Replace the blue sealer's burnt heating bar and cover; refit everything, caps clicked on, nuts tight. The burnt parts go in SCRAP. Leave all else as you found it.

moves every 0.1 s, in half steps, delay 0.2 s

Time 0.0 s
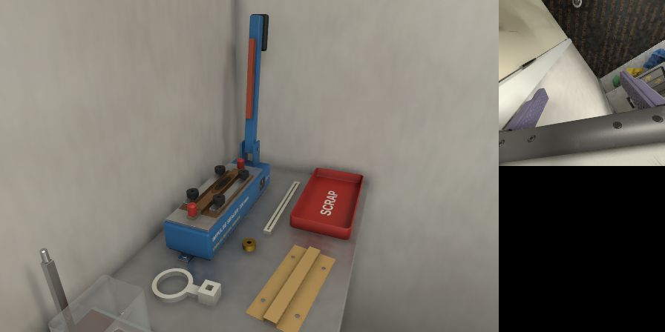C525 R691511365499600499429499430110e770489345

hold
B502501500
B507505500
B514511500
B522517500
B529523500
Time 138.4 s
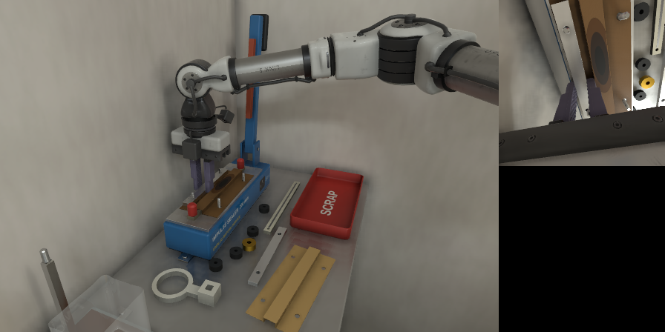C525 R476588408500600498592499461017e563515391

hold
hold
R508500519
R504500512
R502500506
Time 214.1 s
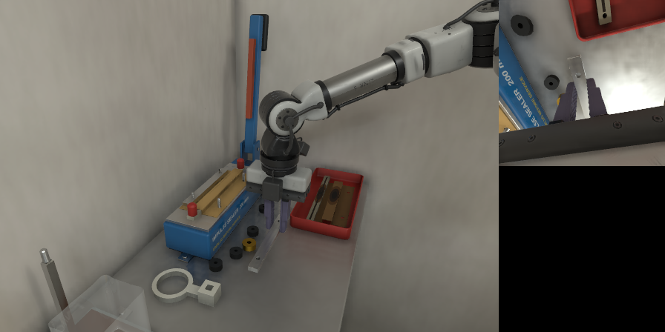C525 R513593386500600500592500461017e599504393

R458432565
R445460584
R439480590
R439496590
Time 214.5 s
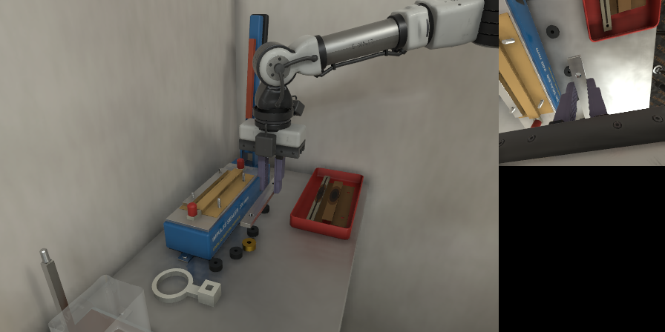C525 R508576395500600499592500461017e594500392

R445506581
R464522556
R482534530
R494526512
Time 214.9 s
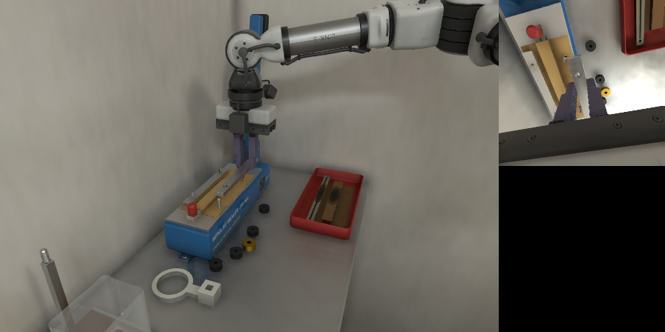C525 R496576412500600499592499461017e582505393

hold
hold
hold
R500510500
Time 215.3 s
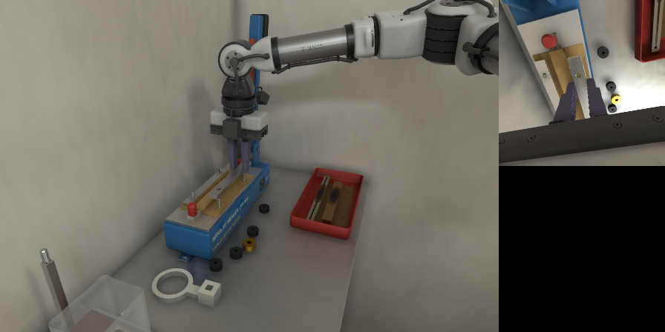C525 R495580415500600499592500461017e581507394

R500518500
R500522500
R500516500
R502510499
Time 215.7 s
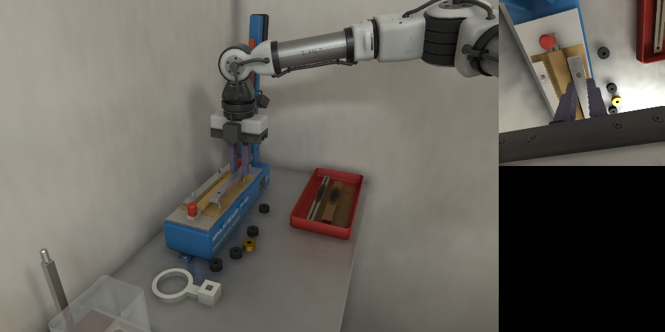C525 R495583415500600499592500461017e581508394

hold
R500500500
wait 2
R502508499
R502516499
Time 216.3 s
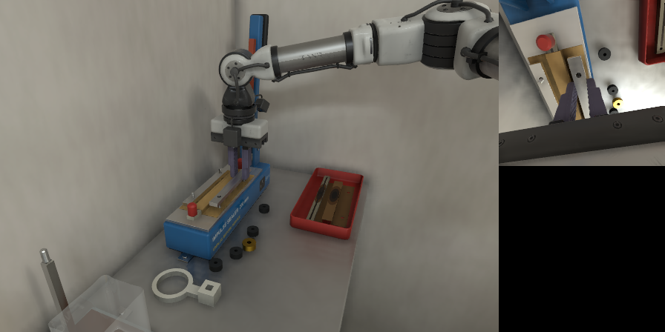C525 R495584415500600499592500461017e581509394

R503520498
R503518498
R502512499
R503506500499500498500
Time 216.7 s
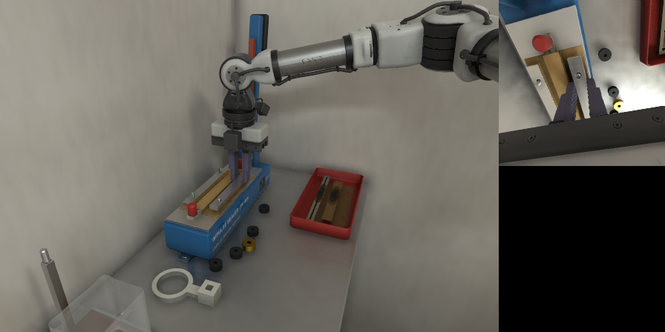C525 R495587414500600499592500461017e581510394

hold
hold
R503502500500500500510
R502500499500500500504
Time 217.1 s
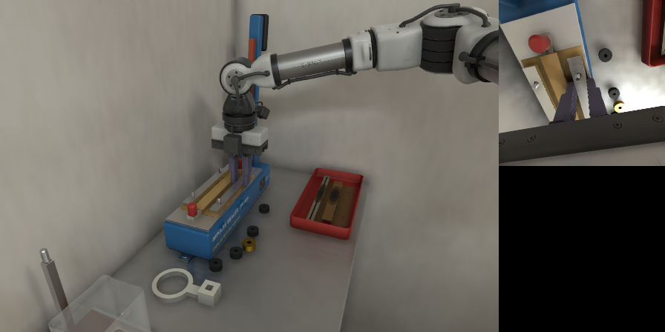C525 R495588414500600499592499461017e581511394

hold
hold
hold
hold
